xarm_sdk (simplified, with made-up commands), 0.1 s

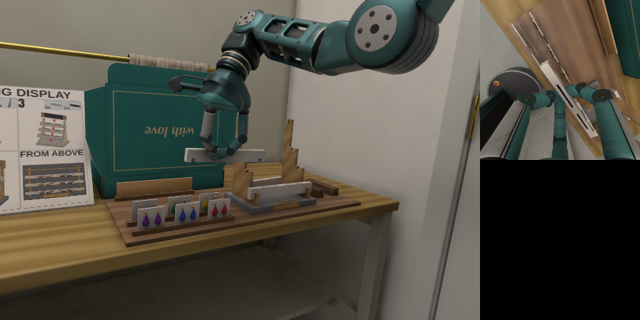R 464 174 149, 19 3 -98, 59 -80 9, 4, tips 0 -4 149, 17 10 151, -6 4 146. Base. Camera -99 390 254, 89 -42 -19, -42 -90 6
arm.set_servo_cartesian([463.5, 174.2, 149.0, 174.8, -10.0, 37.0])
arm.set_gripper_position(23)
arm.move_thumb(0.0, -4.4, 149.4)
arm.move_index(16.7, 9.7, 150.7)
arm.move_middle(-6.1, 3.5, 145.5)
base.move(0.0, 0.0, 0.0)

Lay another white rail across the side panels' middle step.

arm.set_servo_cartesian([479.3, 119.4, 149.9, 172.3, -13.3, 37.0])
arm.set_gripper_position(157)
arm.move_thumb(0.0, 21.6, 129.6)
arm.move_index(-20.0, -11.6, 119.7)
arm.move_middle(18.1, -10.4, 124.4)
base.move(0.1, 0.0, 0.0)
